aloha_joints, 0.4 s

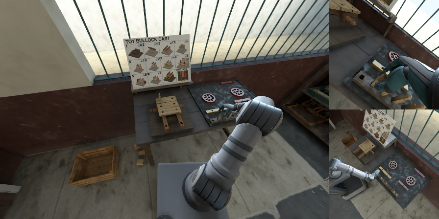R joints 39 38 -7 89 54 54 -86, 476 -251 849, -4 20 -98, 98 20 0, 16, tips 13 19 104, 13 59 105, 5 36 62. Torso joints 479. Base. Camera 17 156 1448, 65 -2 -76, -3 -100 0
[0.687, 0.655, -0.128, 1.557, 0.942, 0.935, -1.499, 0.20, 0.013, 0.019, 0.104, 0.013, 0.059, 0.105, 0.005, 0.036, 0.062, 0.479, 0.000, 0.000, 0.000]

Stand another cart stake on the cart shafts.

[0.693, 0.680, -0.119, 1.562, 0.956, 0.913, -1.526, 0.13, 0.013, 0.023, 0.104, 0.013, 0.054, 0.105, 0.005, 0.037, 0.062, 0.479, 0.000, 0.000, 0.000]
